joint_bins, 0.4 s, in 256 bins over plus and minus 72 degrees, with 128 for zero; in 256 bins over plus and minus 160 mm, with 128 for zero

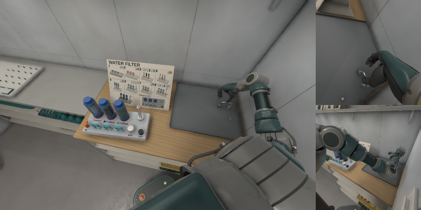R joints -9 49 36 69 61 -72 -44, 352 -633 103, -17 -2 -99, 98 3 -17, 41, tips 15 19 124, 24 75 125, 6 75 125, -10 41 66, -22 39 59. Torso joints 829. Base. Head -27 56. Camera 115 -40 739, 50 -25 -83, -45 -89 0

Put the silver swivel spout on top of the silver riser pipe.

128 128 128 126 129 128 126 110 128 128 128 128 128 128 128 128 128 128 128 128 128 128 128 128 128 128 128 128 128
